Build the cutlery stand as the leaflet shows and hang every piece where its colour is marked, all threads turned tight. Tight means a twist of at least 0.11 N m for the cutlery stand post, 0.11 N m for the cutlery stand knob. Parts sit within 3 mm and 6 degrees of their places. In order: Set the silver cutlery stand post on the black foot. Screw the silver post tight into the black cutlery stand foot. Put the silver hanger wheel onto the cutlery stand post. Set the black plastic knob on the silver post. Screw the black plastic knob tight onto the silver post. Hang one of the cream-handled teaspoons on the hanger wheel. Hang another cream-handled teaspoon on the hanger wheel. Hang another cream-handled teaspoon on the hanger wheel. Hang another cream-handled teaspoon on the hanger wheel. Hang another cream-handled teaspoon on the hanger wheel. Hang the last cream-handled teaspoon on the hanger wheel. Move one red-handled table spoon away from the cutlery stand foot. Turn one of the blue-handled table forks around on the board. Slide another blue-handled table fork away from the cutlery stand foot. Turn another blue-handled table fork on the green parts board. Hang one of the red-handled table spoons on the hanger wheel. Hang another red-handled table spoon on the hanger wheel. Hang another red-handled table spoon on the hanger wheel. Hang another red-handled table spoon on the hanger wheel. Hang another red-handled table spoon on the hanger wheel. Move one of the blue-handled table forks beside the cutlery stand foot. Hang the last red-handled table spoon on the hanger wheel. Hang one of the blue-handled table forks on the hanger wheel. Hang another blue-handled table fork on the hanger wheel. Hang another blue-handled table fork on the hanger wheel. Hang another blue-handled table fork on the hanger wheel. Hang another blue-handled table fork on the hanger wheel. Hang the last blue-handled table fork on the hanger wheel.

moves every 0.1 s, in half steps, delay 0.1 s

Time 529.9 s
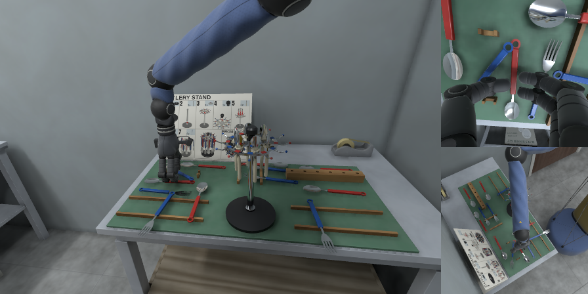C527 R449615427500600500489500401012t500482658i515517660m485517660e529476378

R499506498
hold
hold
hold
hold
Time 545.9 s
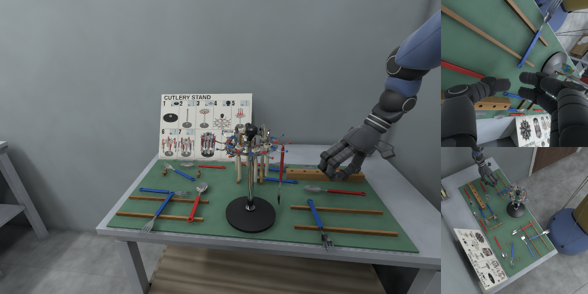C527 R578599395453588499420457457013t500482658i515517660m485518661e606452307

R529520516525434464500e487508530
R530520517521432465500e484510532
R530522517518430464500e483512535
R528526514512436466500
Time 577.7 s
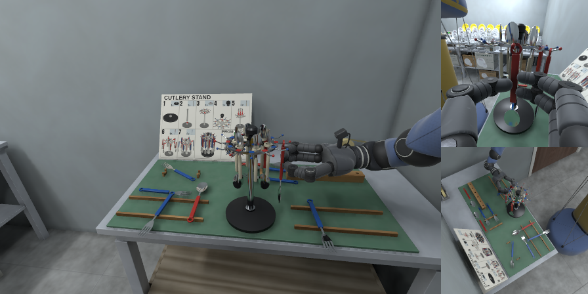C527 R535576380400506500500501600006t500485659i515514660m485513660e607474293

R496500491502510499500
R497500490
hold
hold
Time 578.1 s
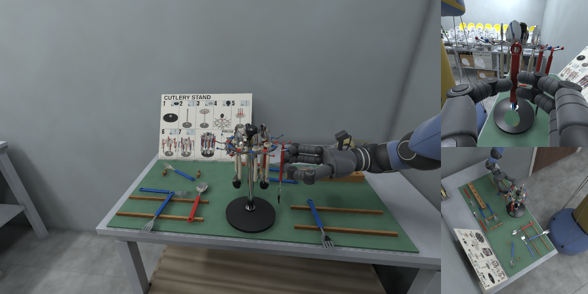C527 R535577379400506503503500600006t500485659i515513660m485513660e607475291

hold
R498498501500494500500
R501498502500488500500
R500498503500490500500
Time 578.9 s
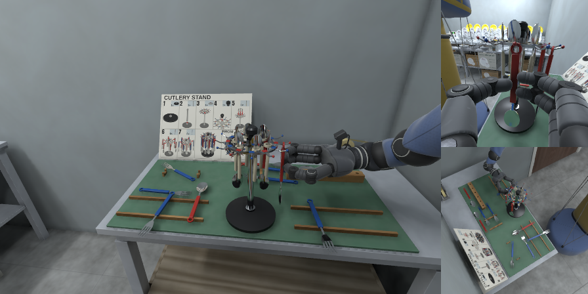C527 R536577380400506498498501600006t500485659i515514660m485513660e606475295

Rt500496500i500504500m500504500
Rt500497500i500503500
hold
hold
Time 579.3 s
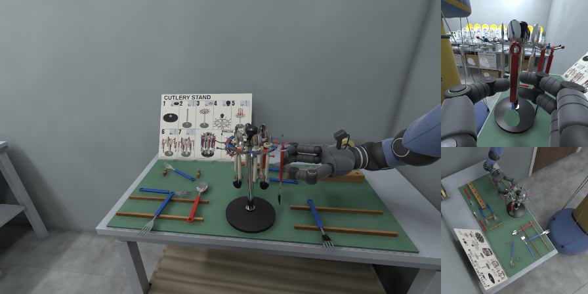C527 R536577380400506497498501600013t500481659i515517660m485517660e606475296

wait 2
R509496498
R523494501502500499500
R537496510505500494500
R545498521506498488500
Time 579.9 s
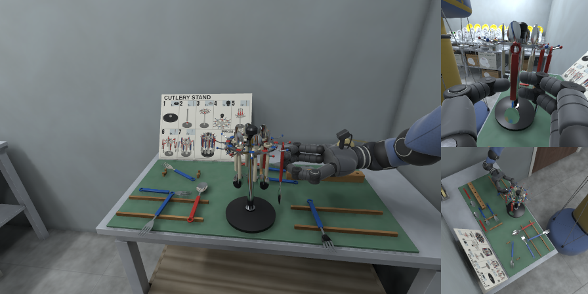C527 R538577380400506498498500600013t500481659i515517660m485517661e606475295

R538500531509496481500
R524502539512496476500
R517504540515496474500
R513504545516496471500
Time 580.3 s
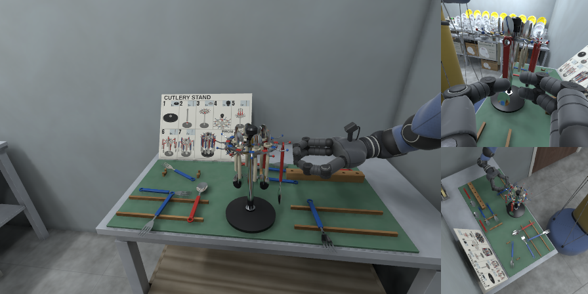C527 R546578387402518497496494600013t500481659i515517660m485517660e605467303

R505506554518494467500e479446565
R494508559520492463500e476446565
R488508564520490460500e472446563
R470512577523486453500e462446576
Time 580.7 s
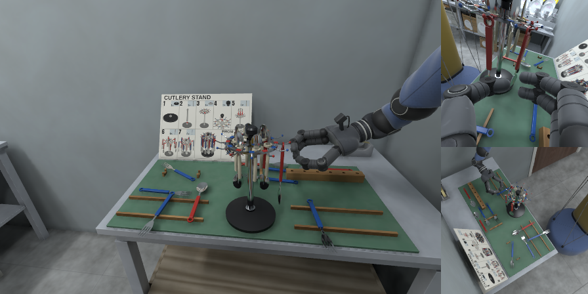C527 R548581398408540497489482598013t500481659i515517660m485517660e602455315

R446516592528480444500e453450587
R425518590529474441500e445462588
R407518579527472443500e445480583
R392518563525470447500e446502575
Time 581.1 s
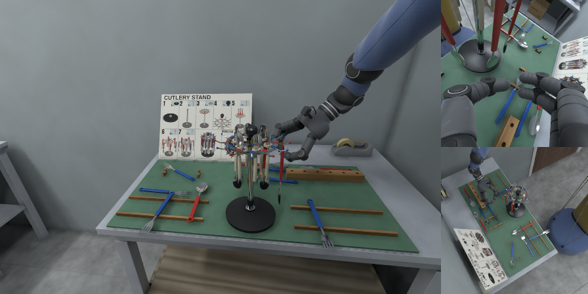C527 R539586417429571497468471590014t500481659i515517660m485517661e593444331

R379518545523468451500e444520569
R374522521520466453500e443536564
R372518505516466458500
R371522484515464464500
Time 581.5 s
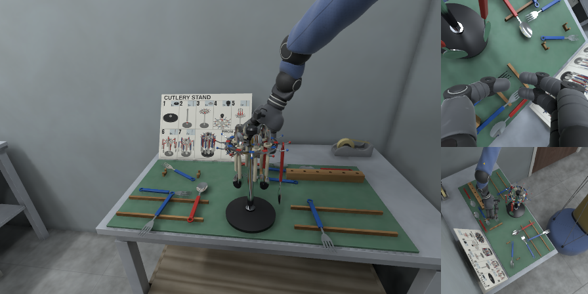C527 R516592428460591498438474574014t500481659i515517660m485517661e582447345

R372522468513464468500e415494580
R384522447509464471500e418498571
R392520428507462475500e434526552
R409524411505462479500e452540533
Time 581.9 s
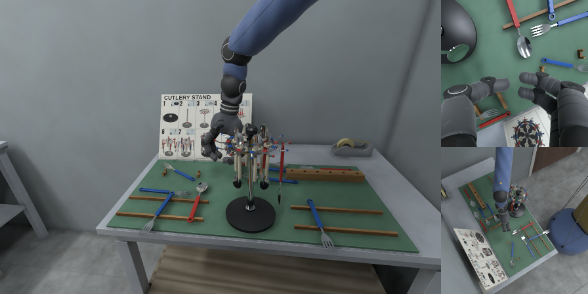C527 R490597422484599499415486552014t500481659i515517660m485517661e565446361

R425526399504462482500e464550522
R445530399502466486500
R460532405501470492500
R475536429501478494500
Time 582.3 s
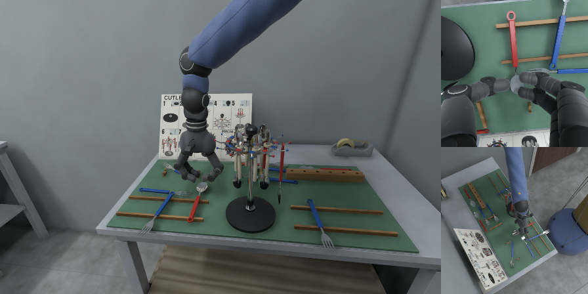C527 R475604401497600500403497526014t500481659i515517660m485517661e557454366

R484542452499486496500
R492536476
R497526492500498500500
R499514496
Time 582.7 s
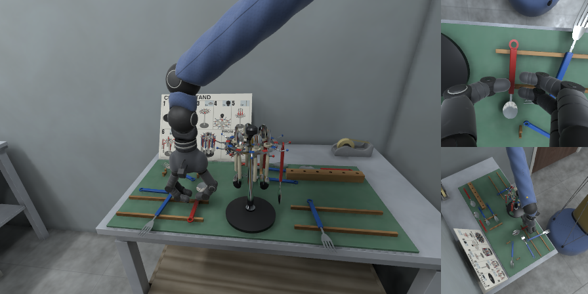C527 R471612391500600500401500514014t500481659i515517660m485517661e554461368

hold
hold
R497496500
hold
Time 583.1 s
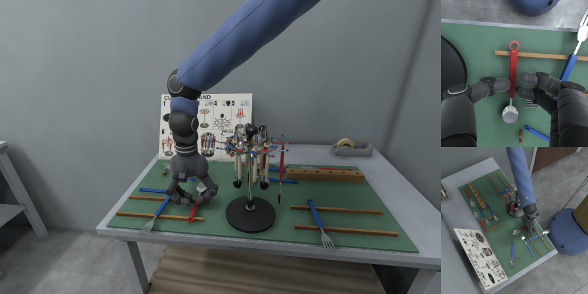C527 R471614390500600500401500514014t500481659i515517660m485517661e554462367

R498500501
R500502500e497498502
R502502499
R503502500500502500500
R502506499
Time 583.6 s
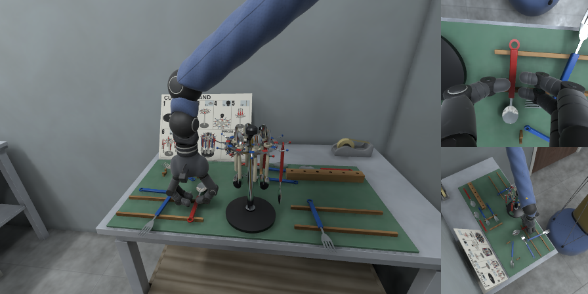C527 R471615391500600500401500514014t500481659i515517660m485517661e553462368

R500508497
R499508498
R499508498
R497504500
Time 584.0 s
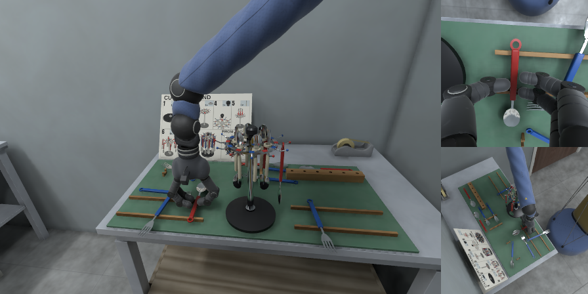C527 R472617391500600500401500515014t500481659i515517660m485517661e553463368

hold
hold
R498498497t500504500i500497500m500497500
Rt500507500i500495500m500494500
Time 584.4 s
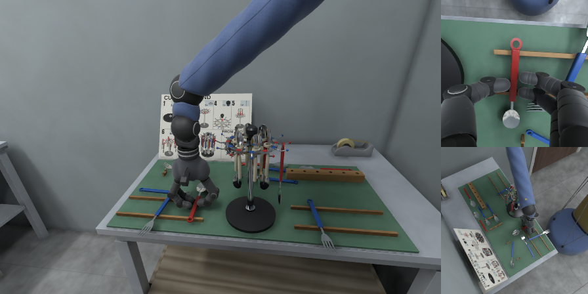C527 R472618391500600500401500515014t500481659i515517660m485517661e553464368

Ri500495500
R499498498t500500499i500499499m500499499
R499498498t500502497i500498498m500498498
Rt500504496i500496497m500497497
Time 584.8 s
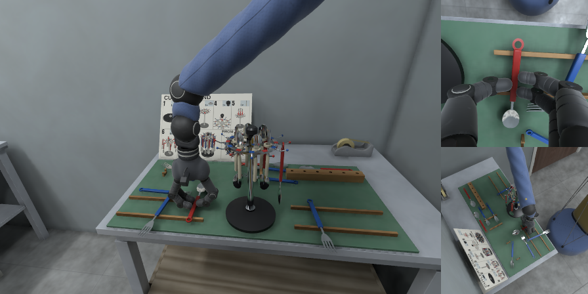C527 R472618391500600500401500515008t500484660i515515661m485514661e553464368

Rt500506497i500495498m500496498
Rt500503499i500497499m500498499
Rt500502499i500498499
hold
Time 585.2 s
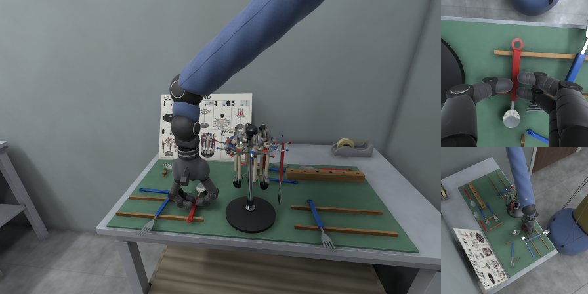C527 R472618391500600500401500515006t500485658i515514660m485514660e553464368

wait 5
R499496498
R499492498
R497478500
R497464500t500503499i500498499m500497499
R499456498
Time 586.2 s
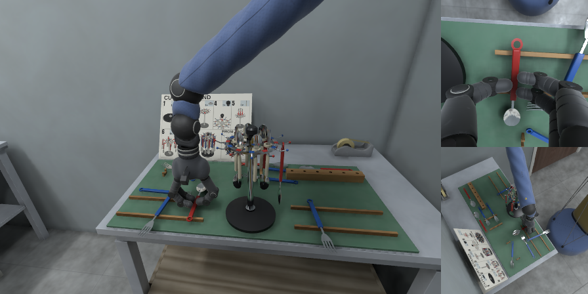C527 R472616391500600500401500515006t500485658i515514660m485514660e554463367

R496456498t500504498i500497499
R496466498t500505498i500496499m500496498
R497480500
R500490500m500495498
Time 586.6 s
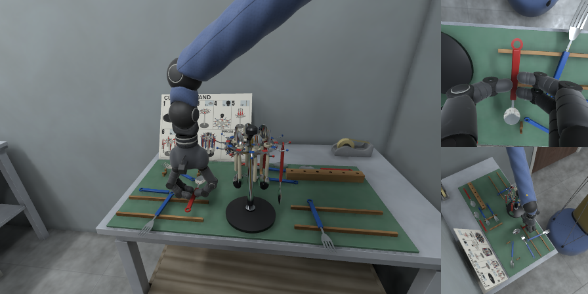C527 R472608391500600500401500515006t500485658i515514660m485514660e556458367

hold
Rt500506497i500496498
hold
hold
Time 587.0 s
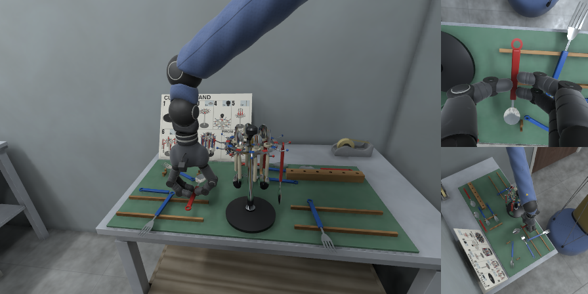C527 R472607391500600500401500515006t500485659i515513660m485513660e556457367

hold
R496494485500510500500e505500496
R497490470503524500500e518504487
R501482447507542502500e539508471
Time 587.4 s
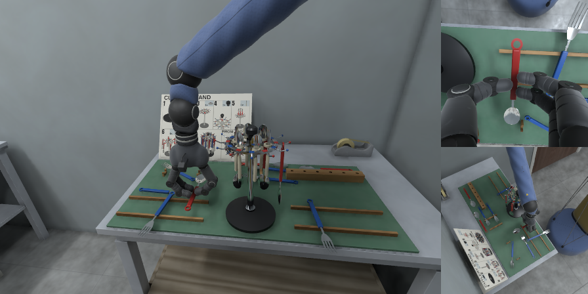C527 R472607390500600500402500518006t500485659i515513660m485513660e556457367

R504478428508556507500e558514454
R510474416510566510500e575520437
R519474411514572512500e586524421
R527474413516572518500e597524399
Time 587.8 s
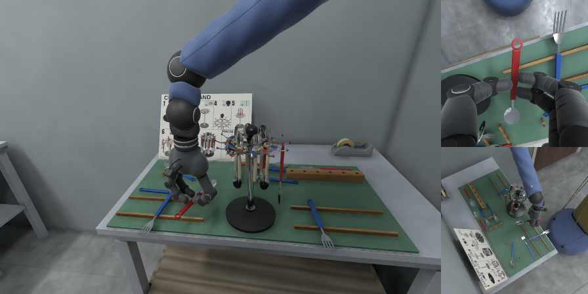C527 R473602376497600506416494554005t500485659i515513660m485513660e567460358

R535474419518570521500e606518381
R538478430517562522500e601508378
R535482447515550521500e595510373
R536484454514544522500e592516352
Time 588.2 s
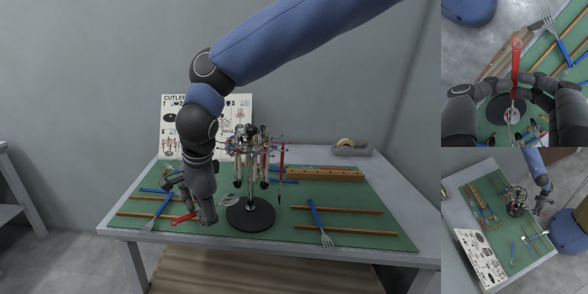C527 R480597359490597522456475586005t500485659i515513660m485513660e587463336

R536486458515540524500e587516336
R535486464515536524500
R536486468515534524500
R537486473517534527500
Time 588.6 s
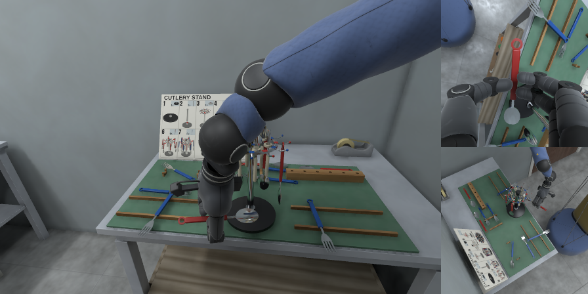C527 R488594351483592536490462592005t500485659i515513660m485513660e604466306

R543486473518534531500
R548484474521534535500
R555484477524538542500
R565484480528542551500
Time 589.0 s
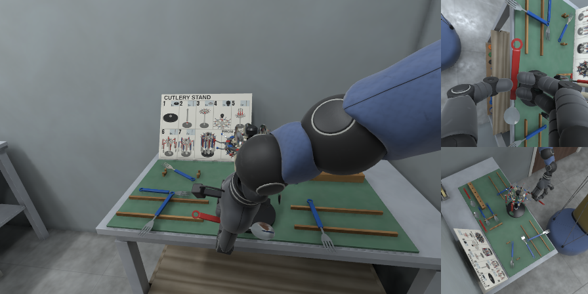C527 R497591345476583551523454586005t500485659i515513660m485513660e613466273

R571482485530542557500
R573480491531538562500e504486438
R573482498534532567500
R569484506536526568500
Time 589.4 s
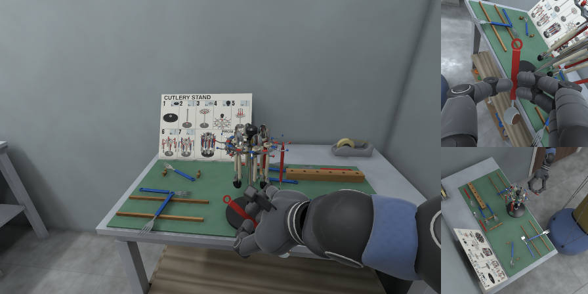C527 R512587343466559573566459563005t500485659i515513660m485513660e616462251

R563486511533522568500
R550484520531516562500
R533484528527510550500
R512484536520506537500
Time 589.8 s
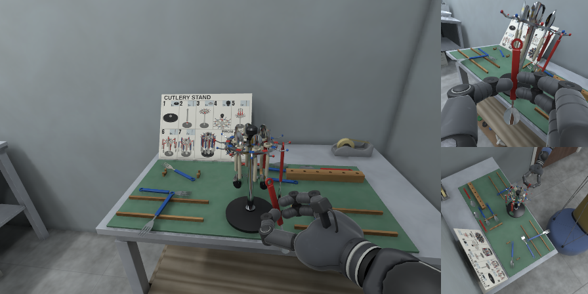C527 R526583346460523589589487544005t500486659i515513660m485513660e614470252

R496486538514504522500e487548522
R488490531e490532507
R489494518e496514498
R493496508
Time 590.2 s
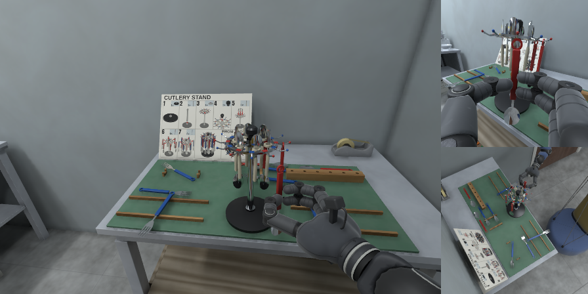C527 R527580353460506591591500541005t500485659i515513660m485513660e612479256

hold
hold
hold
hold
R497488502
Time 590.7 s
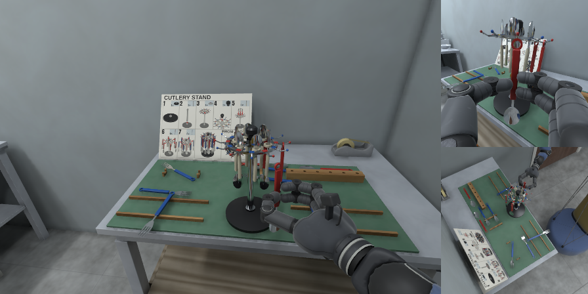C527 R527580355460506591591499540005t500485659i515513660m485513660e612480256

R495478506
R494476512
R492480516501500502500
R490488517
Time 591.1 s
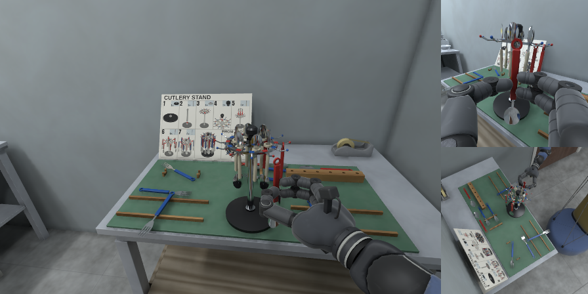C527 R526577356460506591592499540005t500485659i515513660m485513660e612478256

R489496518
R489500518
R489502516
R491504512
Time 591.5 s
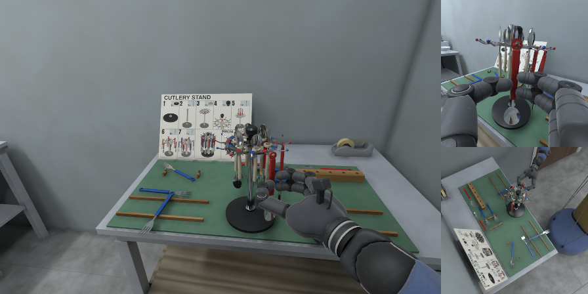C527 R524576361460505591592500540005t500485659i515513660m485513660e612479258

R493504508
R495502504
hold
hold
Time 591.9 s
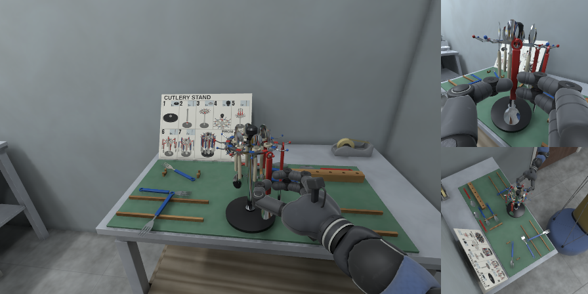C527 R523577363460505591591500540005t500485659i515513660m485513660e611481259

hold
R502498499502496499500t500506496i500497499m500496498
R506498501502490499500t500505496
R512498506503482500500i500498499
R518496511503472500500m500497498
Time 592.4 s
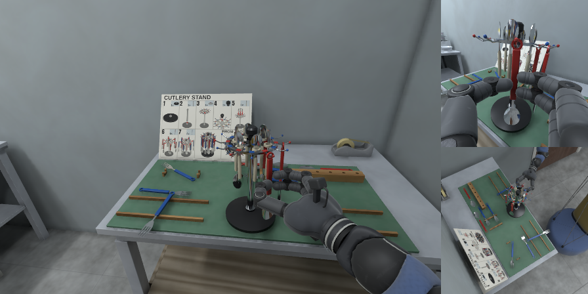C527 R524577363457505590590499543005t500485659i515514660m485513660e611480259

R523496518500462500500t500504497i500498499
R527496523499456498500e508466514
R527496527499450498500e504476529
R527496533500446500500e499490543
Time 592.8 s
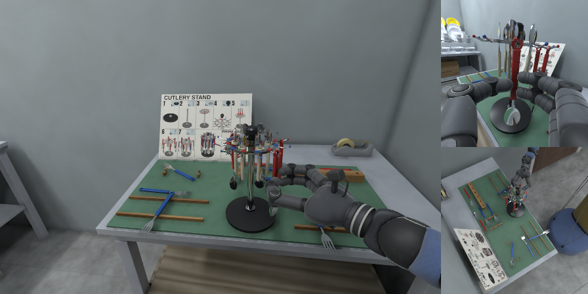C527 R528577366435504576576499565006t500486659i515514660m485514660e613474260

R525498537498444501500e493504558
R520496540499444498500
R514496539499446498500e484520572
R510496537499450498500e480528570
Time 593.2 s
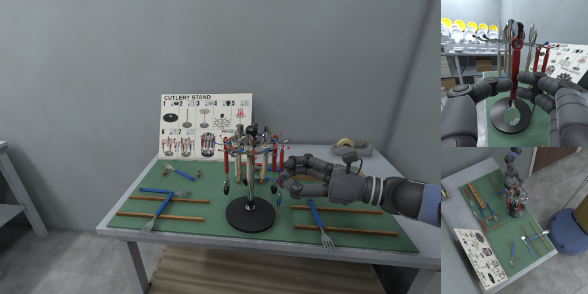C527 R534577373411504545545499589006t500486659i515514660m485514660e612473271

R507494532499458498500e479528565
R500494527500466500500
R499494518500476500500
R497494510500486497500
